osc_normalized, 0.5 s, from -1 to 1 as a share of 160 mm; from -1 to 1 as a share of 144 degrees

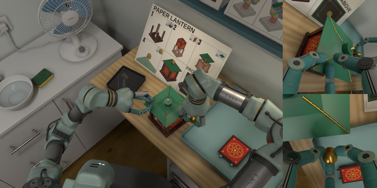R 468 -165 120, 0 0 -100, 26 -97 0, 21, tips 0 -18 146, 16 9 146, -16 9 147. L 496 14 138, 39 -76 -52, 23 -46 86, 14, tips 0 15 146, 13 -7 146, -13 -8 147. Base. Camera -32 -168 1033, 52 21 -83, 26 -96 -8

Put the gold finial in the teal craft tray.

[-0.055, -0.137, -0.450, 0.000, 0.003, -0.095, 0.92, 0.000, 0.000, 0.000, 0.000, 0.000, 0.000, 0.000, 0.000, 0.000, 0.000, -0.002, 0.000, 0.000, 0.000, 0.000, 0.62, 0.000, 0.000, 0.000, 0.000, 0.000, 0.000, 0.000, 0.000, 0.000, 0.000, 0.000, 0.000]
